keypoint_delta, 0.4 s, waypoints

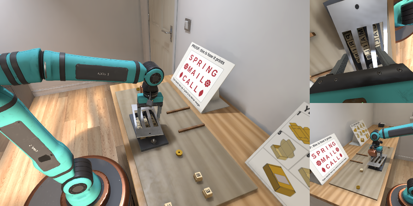R -40 526 622, -9 100 -2, -97 -9 -21, 83. Camera 1419, -1 58 81, 100 2 0

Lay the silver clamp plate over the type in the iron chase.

R505507482483499504514499489
